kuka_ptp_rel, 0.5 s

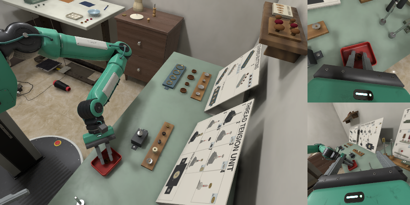R joints 43 47 -52 117 -74 24 -32, 551 -38 207, 30 95 -7, 94 -30 -17, 110. L joints 39 63 -65 133 -149 59 49, 496 214 25, 59 -27 -76, -42 -91 0, 23. Torso joints 538. Camera 795 40 695, -37 59 -72, 79 60 8

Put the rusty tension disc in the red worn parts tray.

R: PTP_REL {A1 0.01, A2 -0.05, A3 0.01, A4 -0.08, A5 0.03, A6 0.05, A7 -0.03}
L: PTP_REL {A1 -0.50, A2 -0.18, A3 -0.03, A4 -0.27, A5 -0.53, A6 -0.25, A7 0.03}
L: GRIP(19.9)
